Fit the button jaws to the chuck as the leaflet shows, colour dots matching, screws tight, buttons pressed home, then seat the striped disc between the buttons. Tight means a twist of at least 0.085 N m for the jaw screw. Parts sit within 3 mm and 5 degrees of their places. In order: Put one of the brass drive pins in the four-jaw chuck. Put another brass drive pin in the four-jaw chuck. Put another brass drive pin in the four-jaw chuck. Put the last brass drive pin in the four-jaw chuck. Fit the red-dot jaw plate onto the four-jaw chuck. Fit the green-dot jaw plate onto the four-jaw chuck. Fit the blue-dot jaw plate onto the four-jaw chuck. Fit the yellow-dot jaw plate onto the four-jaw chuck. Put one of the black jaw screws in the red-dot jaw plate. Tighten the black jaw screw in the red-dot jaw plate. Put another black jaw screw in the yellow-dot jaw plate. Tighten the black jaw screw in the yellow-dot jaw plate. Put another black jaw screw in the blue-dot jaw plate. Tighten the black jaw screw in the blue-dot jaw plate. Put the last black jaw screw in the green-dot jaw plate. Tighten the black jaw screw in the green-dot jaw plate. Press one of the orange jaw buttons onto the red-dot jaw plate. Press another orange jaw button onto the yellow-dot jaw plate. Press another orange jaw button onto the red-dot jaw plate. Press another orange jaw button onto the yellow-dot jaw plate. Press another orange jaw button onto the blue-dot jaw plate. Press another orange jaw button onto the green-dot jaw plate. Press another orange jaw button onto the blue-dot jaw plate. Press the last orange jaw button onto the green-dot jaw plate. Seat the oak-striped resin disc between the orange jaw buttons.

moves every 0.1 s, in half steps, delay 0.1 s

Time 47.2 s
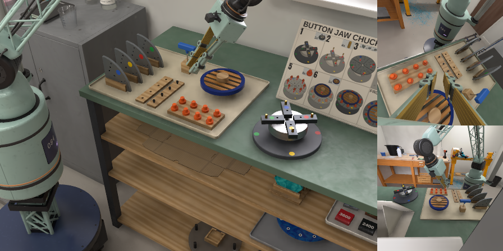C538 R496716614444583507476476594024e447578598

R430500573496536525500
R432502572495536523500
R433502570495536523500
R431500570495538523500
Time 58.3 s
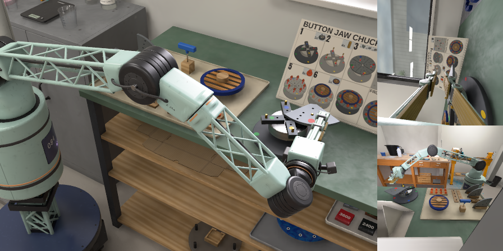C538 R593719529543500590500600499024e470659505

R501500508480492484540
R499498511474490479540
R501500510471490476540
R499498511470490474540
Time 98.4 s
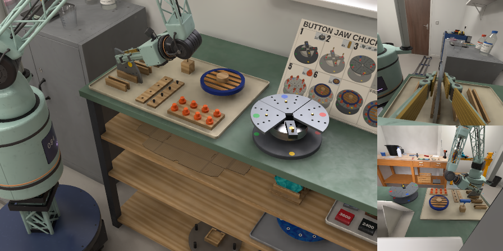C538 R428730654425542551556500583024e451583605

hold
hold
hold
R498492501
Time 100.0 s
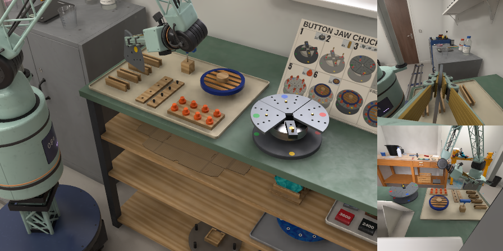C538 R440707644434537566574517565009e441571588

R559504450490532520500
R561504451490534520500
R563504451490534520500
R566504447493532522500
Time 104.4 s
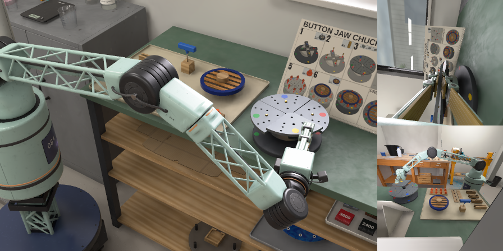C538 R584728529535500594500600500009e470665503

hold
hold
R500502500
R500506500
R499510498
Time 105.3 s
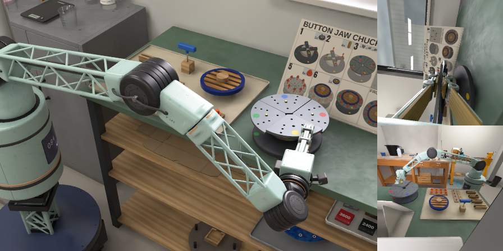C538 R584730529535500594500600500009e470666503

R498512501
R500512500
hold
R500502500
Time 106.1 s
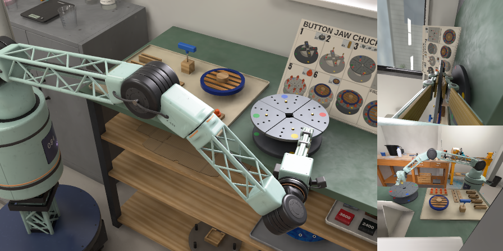C538 R584733529535500594500600500009e470669502

hold
hold
hold
R495500487
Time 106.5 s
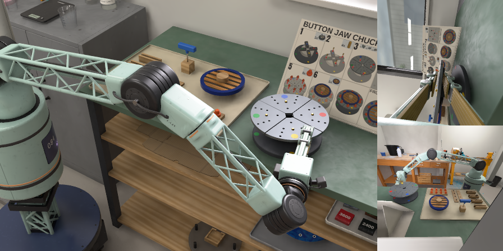C538 R584733529535500594500600500020e470669502

R486500467
R474500437
R466500414
R466486414
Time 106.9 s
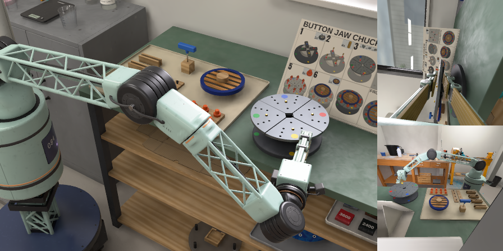C538 R580733521535500594500600500020e468670499

R472470431
R481444464499498498500
R485426493498494494500
R478426522494488489500
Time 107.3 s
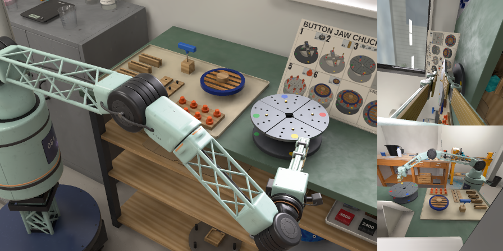C538 R575725508534501594501600499020e463670491

R468446541488482485500
R457474553487476481500
R451494559484470478500
R448506564483466476500
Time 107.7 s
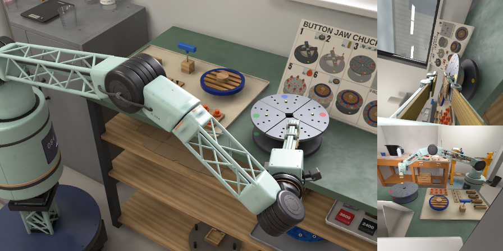C538 R568715517523504597512599492020e463658495

R446508565481466477500
R446510563481466477500
R446508563481466477500
R448512564481466477500
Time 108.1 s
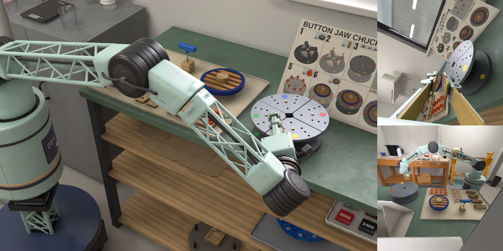C538 R557717529505514599532594485020e465651501

R448510564481466477500
R446510563479466476500
R446508563479466476500
R446508563479466476500
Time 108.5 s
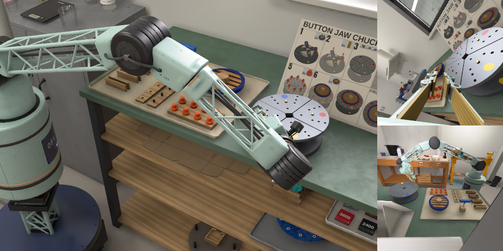C538 R546719542489526596551585483020e466640510

R449512562478466478500
R449510562478466478500
R448510563478466478500
R448510563479466476500
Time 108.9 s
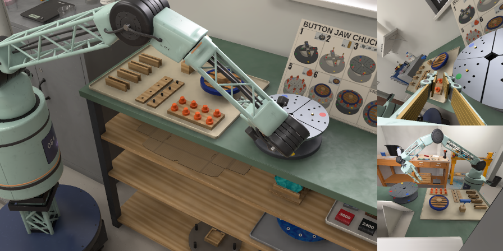C538 R535721554476540588567573486020e466626522

R448510563479466476500
R449508562479466476500
R448508563477468476500
R447508561477468476500
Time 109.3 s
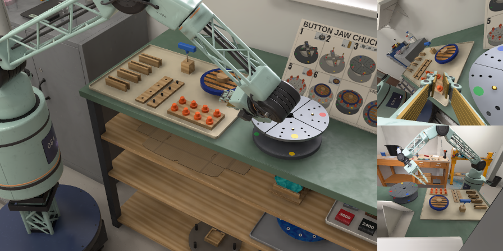C538 R524723567466555576581558494020e463610535

R448508563479468476500
R449508562479468476500
R449508562479468476500
R449508562479470476500
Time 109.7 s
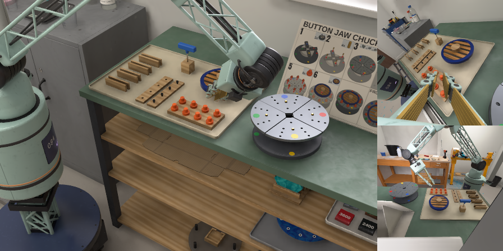C538 R513725579463570561590543505020e457594551

R451508561479470476500
R449506560479470476500
R449506560479470476500
R449506560480470477500
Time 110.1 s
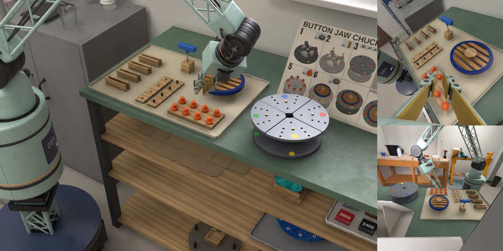C538 R503727592466583544594528520020e447579567

R451506561480470477500
R449508562481470475500
R449506560481472475500
R449506560481472477500
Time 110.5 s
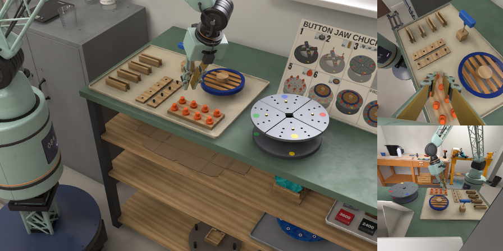C538 R492729604474593526592515537020e434566582

R451506561481472477500
R449508562483472476500
R449506560483472476500
R454510556484474478500
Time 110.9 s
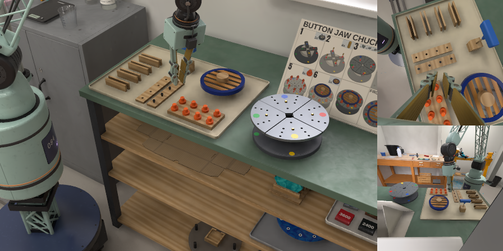C538 R481731616487599511585505553020e420557596

R460514550487476481500
R471534538491482486500
R479554524495488491500
R489558512
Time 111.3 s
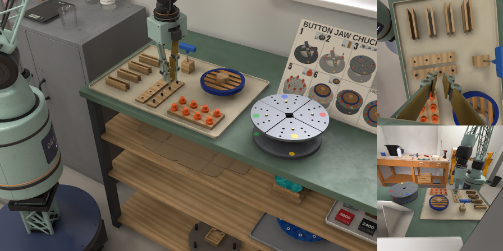C538 R474736625499600500576500565020e411552607

R495546504499498498500
R502524499
hold
hold
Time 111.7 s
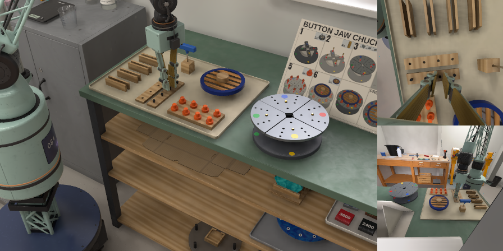C538 R473744626500600499575500567020e417556611

hold
R498500501501500502480
hold
hold
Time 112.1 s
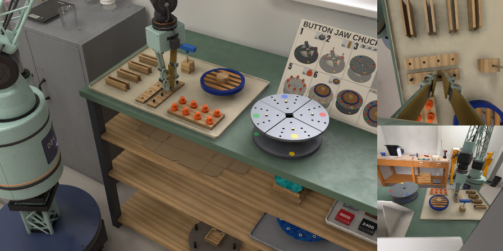C538 R473744626500600500575500567015e417556611

hold
hold
R502486499
R502466499
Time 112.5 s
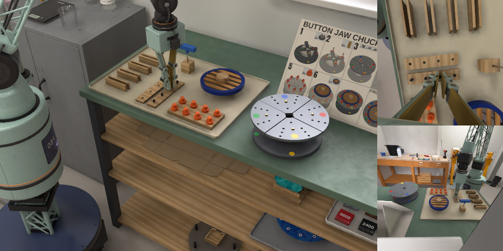C538 R473744626500600500575500567008e417556611

R510446492500496500500
R522434484500492500500
R548440467500484500500
R570458452500474500500
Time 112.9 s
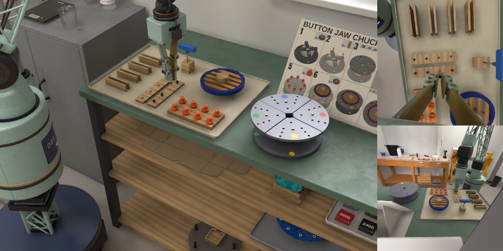C538 R476732624500600500572500570008e410552608

R588474442498468501500
R595480438498466501500
R594480436497464499500
R594482436497464497500
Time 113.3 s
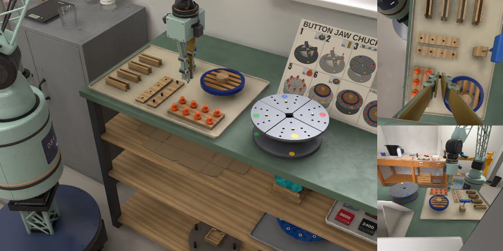C538 R493726613499600501555500584008e415554601

R594480436497466497500
R595482438497466497500
R597482437499464496500
R594482436499464496500
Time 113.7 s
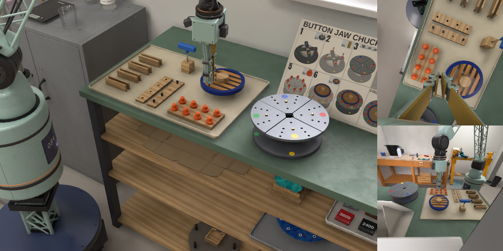C538 R513722600498600501532500595008e424559595

R596480435499464496500
R594482436497466497500
R594482436497466497500
R594482436499466496500
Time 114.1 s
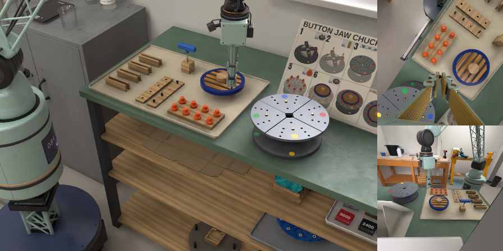C538 R532718588498600501508499600008e434566588

R595482438499464496500
R597482437498464494500
R597482437496466495500
R594482436499466496500
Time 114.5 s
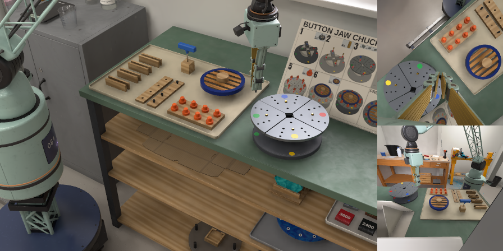C538 R551713575498600501482499598008e445576582

R595482438499464496500
R596484435499464496500
R592486441499468496500
R586492443499470496500
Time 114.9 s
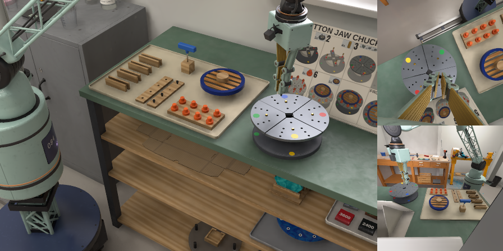C538 R570709563498600501459499591008e457589575

R567512456499474496500
R548534469499482496500
R528544484496490495500
R514540491
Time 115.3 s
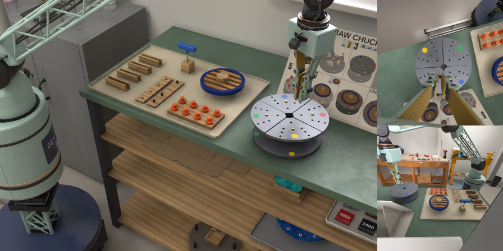C538 R583712555498600501445498583008e468604570

R504524499
R500512500499500498500
hold
hold
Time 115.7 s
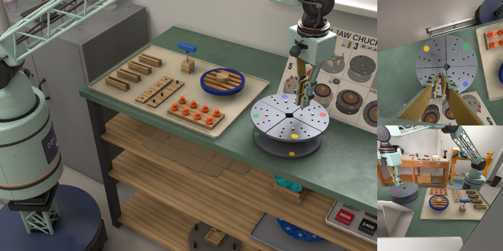C538 R584716554500600500444500583008e469606570

hold
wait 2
R501502502
hold
hold
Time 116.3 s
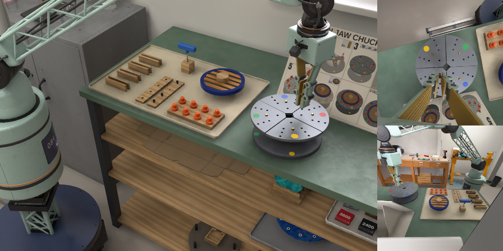C538 R584716554500600500444500583008e469606570

hold
R502504499498500505500
R502508499494500508500
R505516502492500513500
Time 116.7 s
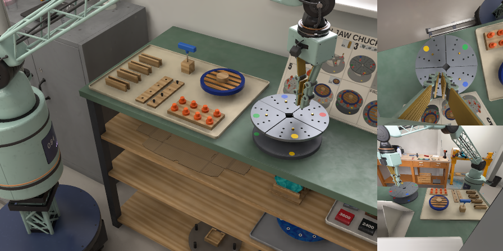C538 R584717554498600499444500583008e470607570

R505516502490500514500
R505520502489500512500
R503520501493500509500
R500518500
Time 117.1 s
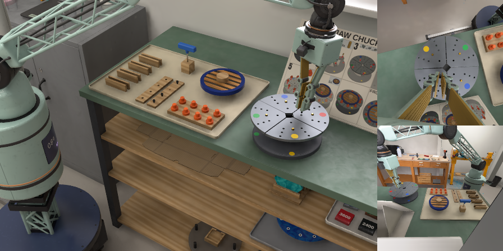C538 R585720555490599493444500583008e476617572

R500518500
R498516501500500500500
R500514500
R500508500
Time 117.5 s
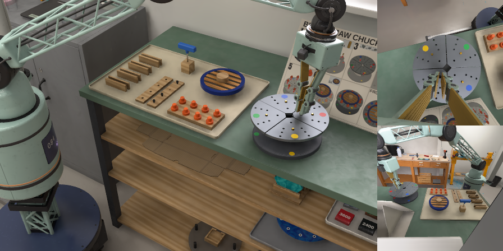C538 R584724555489599492444500583008e478620573

hold
hold
R502502499497534497500
R502502499492568494500
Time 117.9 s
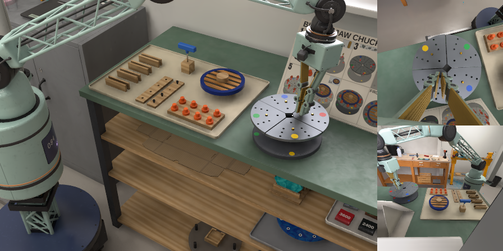C538 R584724555489599492445501584007e478620573

R502502499489584493500
R502502499489584493500
R501502497490586491500
R501502497491586493500
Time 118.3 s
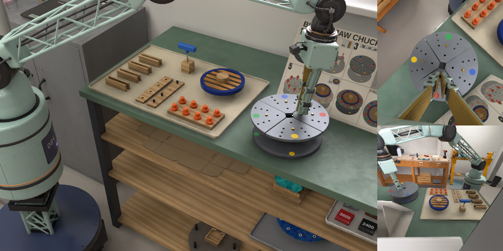C538 R584724555489599491501509600005e478621573

R501506496491586493500
R500502500491586493500
R499502498491574493500
R500502500495544498500
